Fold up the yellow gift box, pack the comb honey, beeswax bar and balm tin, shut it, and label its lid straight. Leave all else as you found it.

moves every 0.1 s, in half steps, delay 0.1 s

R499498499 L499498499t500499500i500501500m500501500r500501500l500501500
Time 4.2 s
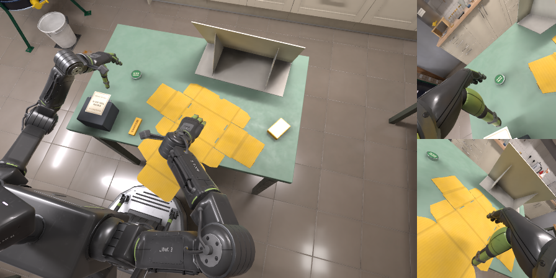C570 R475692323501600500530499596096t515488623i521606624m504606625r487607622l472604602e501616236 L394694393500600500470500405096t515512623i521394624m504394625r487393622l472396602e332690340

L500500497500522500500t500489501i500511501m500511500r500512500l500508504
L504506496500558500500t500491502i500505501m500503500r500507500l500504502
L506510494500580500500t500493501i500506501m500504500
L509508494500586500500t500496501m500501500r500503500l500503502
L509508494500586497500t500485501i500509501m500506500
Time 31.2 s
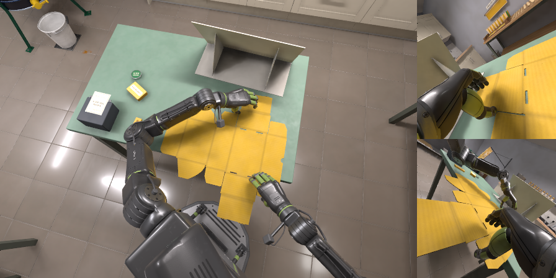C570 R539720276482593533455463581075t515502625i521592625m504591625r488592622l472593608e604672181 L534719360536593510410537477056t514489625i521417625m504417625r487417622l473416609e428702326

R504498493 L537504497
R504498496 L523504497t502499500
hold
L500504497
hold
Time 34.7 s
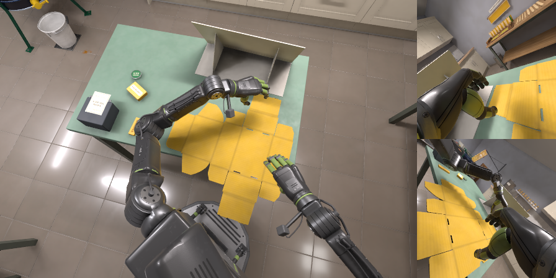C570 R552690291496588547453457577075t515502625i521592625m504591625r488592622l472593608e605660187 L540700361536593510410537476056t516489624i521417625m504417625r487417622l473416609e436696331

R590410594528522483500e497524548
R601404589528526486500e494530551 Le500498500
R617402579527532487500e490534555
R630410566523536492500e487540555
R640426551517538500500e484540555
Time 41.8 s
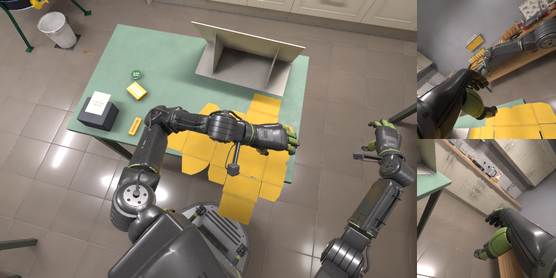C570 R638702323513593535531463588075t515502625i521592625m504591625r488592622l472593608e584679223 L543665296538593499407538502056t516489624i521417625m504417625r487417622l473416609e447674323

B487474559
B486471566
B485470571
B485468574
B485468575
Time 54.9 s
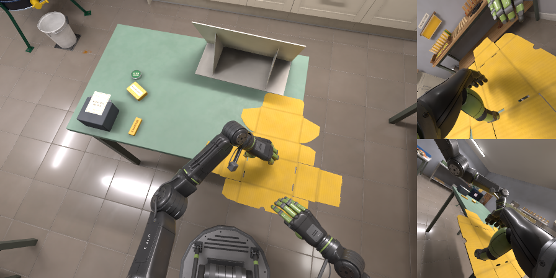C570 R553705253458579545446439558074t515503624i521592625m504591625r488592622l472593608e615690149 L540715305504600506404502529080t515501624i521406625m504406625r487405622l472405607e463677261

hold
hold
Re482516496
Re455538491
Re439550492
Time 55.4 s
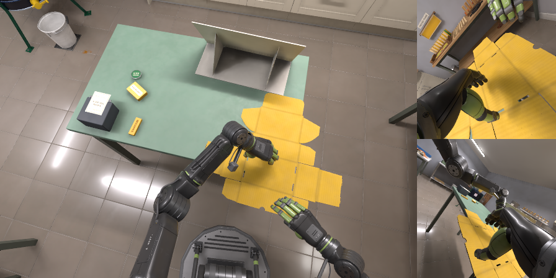C570 R553705253458579545446438558074t515503624i521592625m504591625r488592622l472593608e610694148 L540715305504600506404502529080t515501624i521406625m504406625r487405622l472405607e463678261

Re434550495
Re431548501
Re431544507
Re431540509
Re429538514
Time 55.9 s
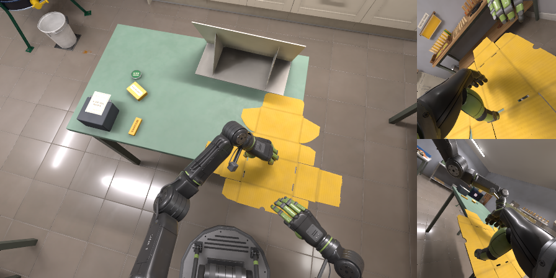C570 R553705253458579545447438558074t515503624i521592625m504591625r488592622l472593608e591707149 L540715305504600506404502529080t515501624i521406625m504406625r487405622l472405607e463678261

Re431534518
R499498499e453522515
Re482508507
hold
hold
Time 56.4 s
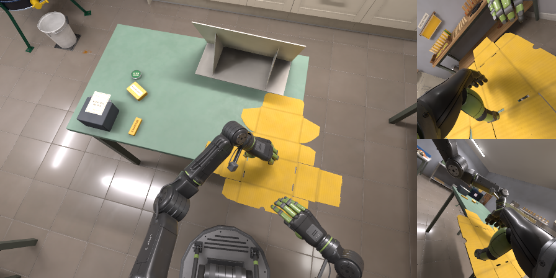C570 R553705253458579545446438558074t515503624i521592625m504591625r488592622l472593608e580712151 L540715305504600506404502529080t515501624i521406625m504406625r487405622l472405607e464678261

R496520499503498503500 L497514497
R493544499504496504500 L496530499
R493552499504496504500 L494534497
R494550500506496503500 L496532496
R497542508506498503500 L496530499
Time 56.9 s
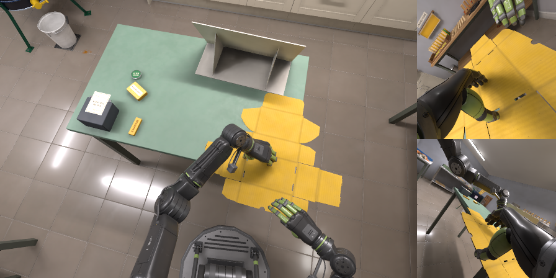C570 R552714253454576546447435555074t515503624i521592625m504591625r488592622l472593608e578712149 L540721304504600506404502529080t515501624i521406625m504406625r487405622l472405607e464680260

R500530517503498503500e506502511 L496530499
R504514533e531502526 L492534500
R507498544500500500500e534506537 L493536501t500497501
R505476537 L491538503
R505456528 Lt500496501
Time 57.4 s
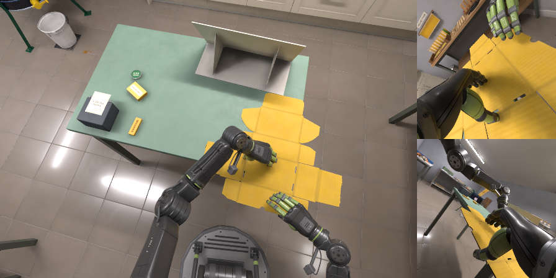C570 R553717260452574547447433552078t519499624i521592625m504591625r488592622l472593608e582713155 L540722304504600507404502529082t515504624i520407625m504406625r487405622l472405607e464680259

R505442528t495504501 Lt500495501
R508436534t492505501 Lt500495501i502499500
R511442543t491507501 Lt500494501
R514452554t491508501
R516466562t492508500 Lt500493501i502499500
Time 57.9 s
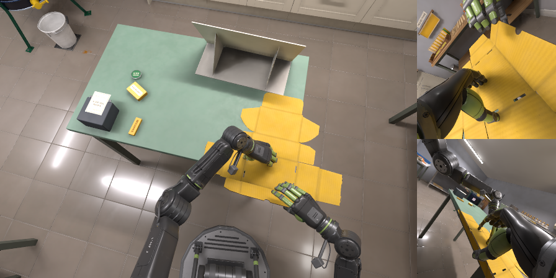C570 R556703268453575547447433553076t516500625i521592625m504591625r488592622l472593608e590713168 L540722304504600508404501529082t515503624i520406625m504405625r487405622l472405607e465680259

R518476567
R519490568 Li502499500
R518504564 Lt500492501
R515514555e497500548
R512518547 Lt499492501
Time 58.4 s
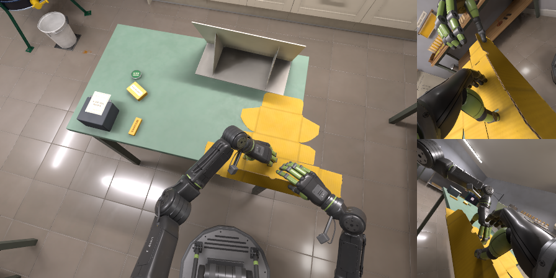C570 R561701284453574547447433553073t515503625i521592625m504591625r488592622l472593608e594713184 L540722304504600508404501529082t516503624i521406625m504405625r487405622l472405607e464680259

R507512530 Lt499491501
Li502499501
Rt497501500
Rt497500500 Lt499491502
R501498501500498500500 Lt499491501
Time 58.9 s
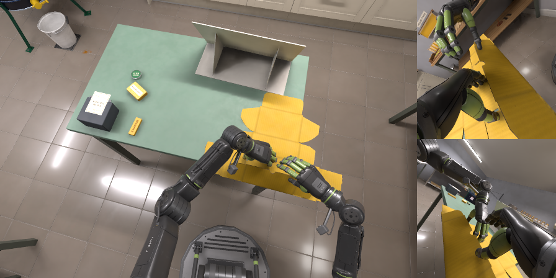C570 R561703288453574547447433553071t513505625i521592625m504591625r488592622l472593608e593713187 L540722305504600508404501528082t516502624i521405626m504405625r487405622l472405607e464680259

R513470496503490503500t498499499 Li502500500
R528444492501484510500t498498499 L493538499t499494501i501498500
R549448502484488530500t499497499 L493532496t499493501i500501500m500502500
R569466522460498548500t500497500 L493526496t500490501i500504500m500503500
R583484536443504559500t502498500 L493518496
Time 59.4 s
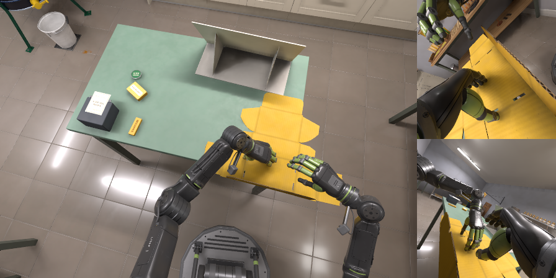C570 R571692287434567534458430558074t512503624i521592625m504591625r488592622l472593608e601708193 L540722304503600507404501528081t515501625i520405626m504406625r487405622l472405607e464680259

R590496543436508566500t503499501 L492508494
R590502546430512569500 L492500491t501491501
R586504542430512566500 L494494489t501494500i501502500m500501500
R573510535427518557500 L496490484t501498500m500499500
R561516530420526547500 L496488482t501506499i500498500m500497500
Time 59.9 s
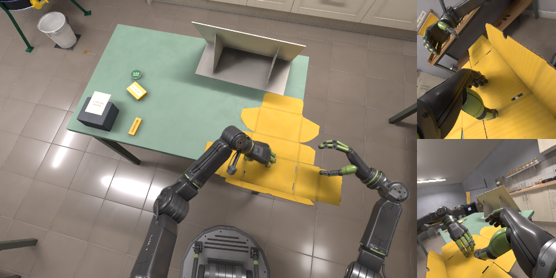C570 R594692299405529510502471596075t515502625i521592625m504591625r488592622l472593608e608700204 L539721303503600506404501529072t515494625i521408625m504408625r487405622l472405607e462682259

R549522527416530538500 L496490479i500498500
R541526524413532529500 L497494477
R534528523411532526500 L499496479
R528528523411532526500 L497498480
R515528519409528522500 L496500484
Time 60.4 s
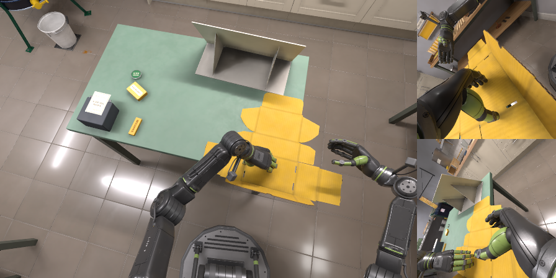C570 R606699306404513523526554580075t515502625i521592625m504591625r488592622l472593608e618690204 L539720297504600506404502529080t515501624i521406625m504405625r487405622l472405607e459685257

R498526513407520519500 L497500489
R483526508404512516500 L499502493
R474524505409506513500 L499504496
R482512501445502507500
R492500497482500501500
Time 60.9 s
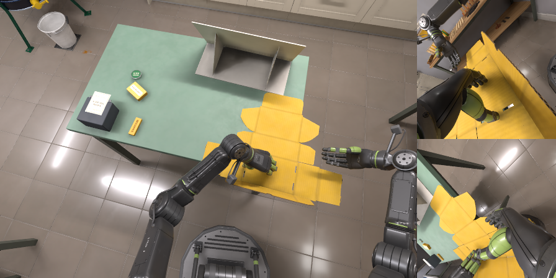C570 R603706309404518522522597514075t515502625i521592625m504591625r488592622l472593608e618677222 L539721296504600506404502529080t515501624i521406625m504405625r487405622l472405607e458686256

hold
hold
hold
hold
R496496501 L496498501
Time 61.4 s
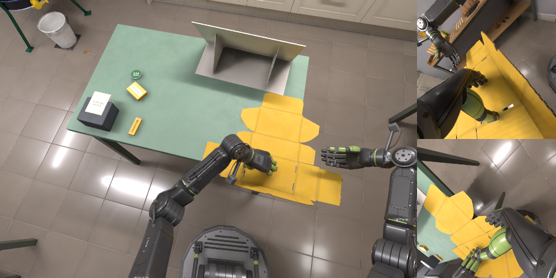C570 R603706308404519521522597513075t515502625i521592625m504591625r488592622l472593608e618677222 L539721296504600506404502529080t515501624i521406625m504405625r487405622l472405607e458686256

R494496500 L494498500
hold
hold
R499498499
hold
R497516500 L499506499
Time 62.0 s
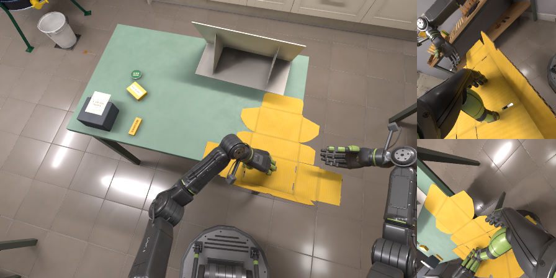C570 R603706309404519521522597513075t515502625i521592625m504591625r488592622l472593608e617677222 L538721296504600506404502529080t515501624i521406625m504405625r487405622l472405607e458686256

R496548501 L499522499500498500500
R486560506500498500500 L499528499
R469546511 L494532500t500498501
R463516514 L494534500t500497501i500499500
R469482511 Lt500496501
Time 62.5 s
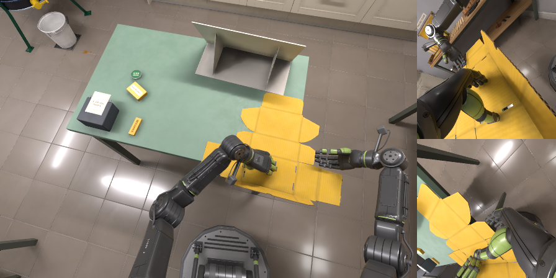C570 R598717310404518520521597514075t515502625i521592625m504591625r488592622l472593608e613680225 L539722296504600507404502528083t515504624i521407625m504405625r487405622l472405607e459686256

R474456508499502496500 L492534500t500495501i500498500
R474444508499502490500i500499500 Lt500494501
R463444511499502487500 Li500497500
R452452514497502486500i500497500 Lt500493501
R443468517497502486500i500496500
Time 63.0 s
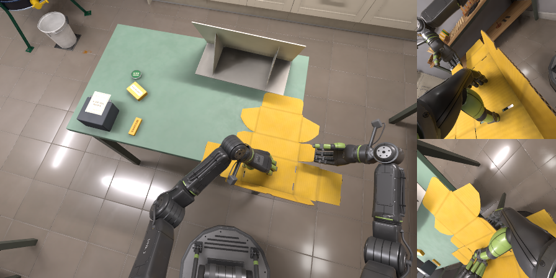C570 R590705313406526522529595512076t515502625i521594625m504592625r488592622l472593608e614679225 L539722296504600507404502528083t515504624i521407626m504405625r487405622l472405607e459686256

R436484518497502486500 Lt499492501
R436500518497502486500i500497501m500499500 Li500497499
R442516518497502489500 Lt499492501
R449530517497502489500i500501500 Lt499492501
R455536514499502490500m500499500e483508511 Lt499491501
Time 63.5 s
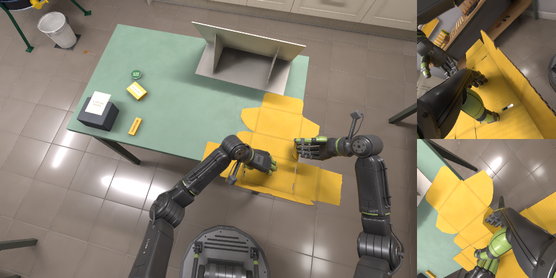C570 R574705317411539523542590509074t515502625i521590626m504592625r488592622l472593608e608680230 L539722296503600507404501528082t515503624i521406625m504405625r487405622l472405607e459686256

R469530508499500493500 Li499497500
R487516504 Lt499490501
Lm500501500
hold
Lt500490501
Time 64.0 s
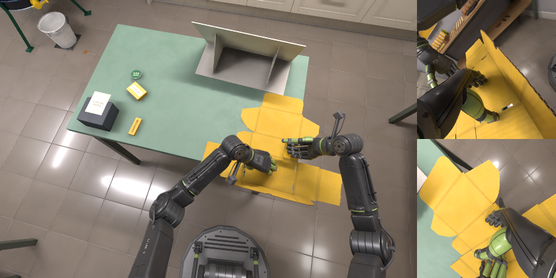C570 R569710319413544523546588508074t515502625i521591625m504590625r488592622l472593608e607681231 L539722296503600507404501528082t515502624i521405625m504405625r487405622l472405607e459686256

R516492499500500506500m500502500
R545476492503498511500 Lt500489502m501501501
R569476485503496520500m500502500 Li500498501
R579492484504494530500 L496534499499498499500
R569516488505492531500
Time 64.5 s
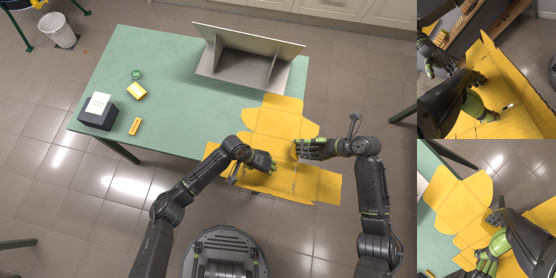C570 R582706316407530521532594511074t515502625i521591625m504592625r488592622l472593608e612680227 L539722296503600507404501528082t515502625i521404626m504406625r487405622l472405607e458686256

R548538492505492528500 Li500498500
R525548497504494524500 Lt500488500i500497499
R506550503504496518500
R487538507501498510500
R476518510 Li500499499
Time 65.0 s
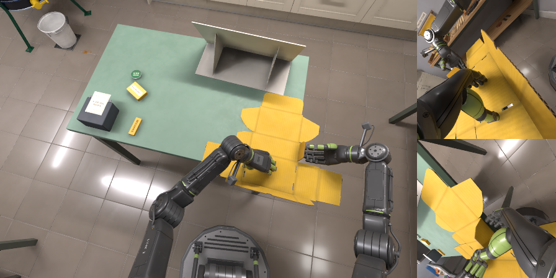C570 R588717315402509517512598516075t515502625i521591625m504592625r488592622l472593608e608681230 L539722296504600507404501527083t515502624i521403625m505406625r487405622l472405607e458686256

R477496508500500500500 Lt500487501
R483480503 Li500502499m499500500
R489474497513500493500 Lt500486501i500503500m499500501
R485474493534498483500m500499500
R479476484550494479500i501495501 Li500503501
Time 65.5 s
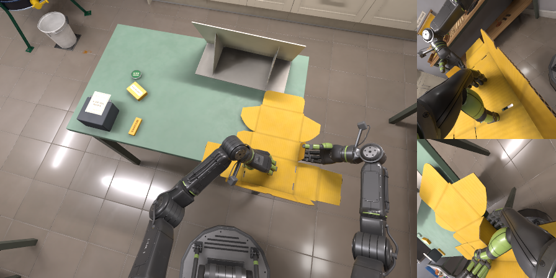C570 R584714314403514518518595527078t515502625i520596625m504594625r488592622l472593608e610685224 L539722296503600508404501527083t515503624i521403624m505406625r487405622l472405607e458686256

R476478481557492478500i501494501m500497500 Lt500485501i500504501
R475484480558492479500i501493501m500497500 Lt500484502
R476486479558492479500i501491501m500497500 Li500504501m499500502
R478490477555492476500i501490501e508526434
R478494477553490474500i500490501m500499500 Lt499483502
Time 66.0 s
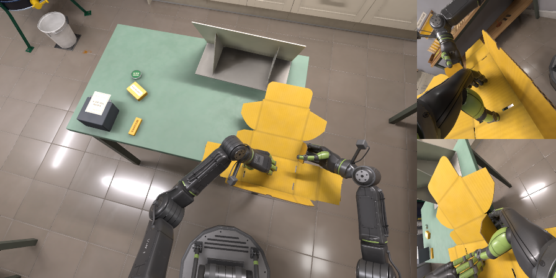C570 R579711309406525521533562571076t515502625i521595625m504591625r488592622l472593608e614695205 L539722296504600508404501527082t515503624i521406626m504406625r487405622l472405607e458686256

R476498476553490471500i500489501m500501500 Li501502500
R478500477553490471500m500501500 Lt499482501m499499501
R480504477553492468500i501491501
R480510477551494466500 Lm499499501
R482512479547496465500i501495501 Lt500482501i501502501m499499501
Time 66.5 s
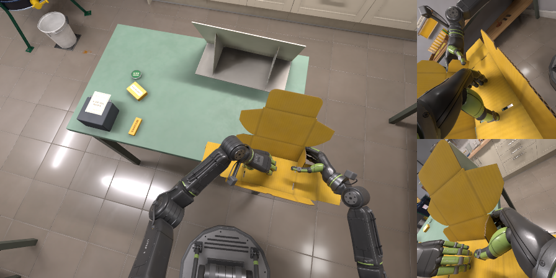C570 R575712302414540531538511592073t515502625i521588625m504591625r488592622l472593608e611701190 L539722296504600508404501527081t515502625i521406625m504406625r487405622l472405607e458686256

R483514480541496462500
R486514480536496459500i501498501
R486514480529496455500 Lt500482500
R487512484520496463500i500499500
R487506493510496482500i501499500 Lm499499500
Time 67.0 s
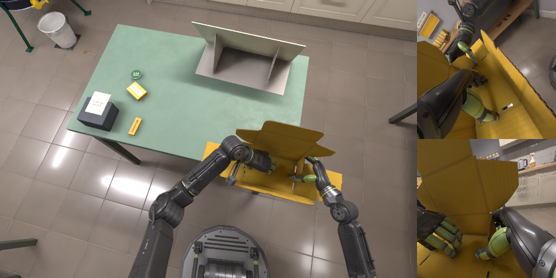C570 R574716297430557543531470590073t515502625i521589626m504591625r488592622l472593608e610703180 L539722296504600508404502527080t515501624i521406626m504406626r487405622l472405607e458686256

Ri501499500
L494536500i500501500
Ri502499501 Lt501488501
R490510501 L496532499t501489501
R490528501 L494528497t501490501
